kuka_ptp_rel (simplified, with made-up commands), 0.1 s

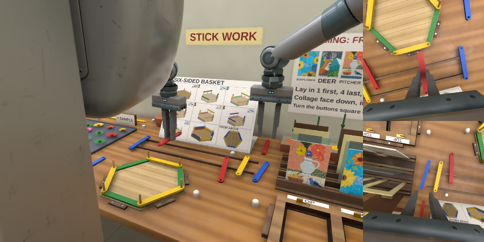R joints 94 45 -125 99 88 -58 -116, 593 -316 121, 0 0 -100, 19 98 0, 36. L joints 82 16 -114 89 81 -63 -121, 590 38 77, 1 0 -100, 32 95 0, 17. Torso joints 806. Base. Camera -237 -238 440, 91 25 -32, 26 -96 -1

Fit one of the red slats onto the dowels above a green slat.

R: PTP_REL {A1 -0.04, A2 0.02, A3 0.00, A4 -0.06, A5 0.02, A6 0.03, A7 -0.08}
L: PTP_REL {A1 0.70, A2 2.33, A3 -1.55, A4 4.83, A5 -2.06, A6 0.56, A7 -1.07}
L: GRIP(0.0)
